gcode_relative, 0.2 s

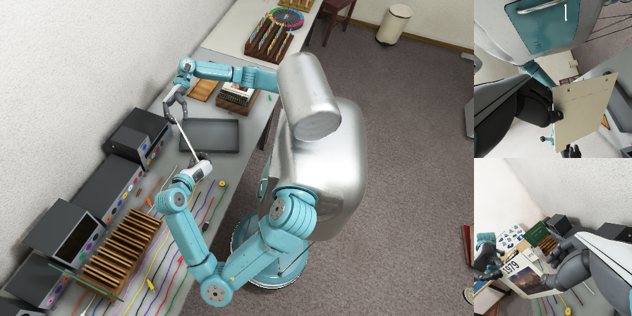R 497 -112 306, -62 72 -31, 78 59 -20, 22, tips 15 28 124, 24 65 125, 6 65 125. L 383 47 314, 44 -78 -44, 81 56 -17, 0, tips 16 -38 124, 23 -54 125, 8 -53 125. Base. Camera 174 541 1110, 8 -55 -83, -97 -22 5

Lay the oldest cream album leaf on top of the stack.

T1 G91 G1 X0.9 Y10.1 Z-13.8 A2.4 B3.2 C1.5 S21.6
T2 G91 G1 X0.0 Y0.0 Z0.0 A0.0 B0.0 C0.0 S0.0
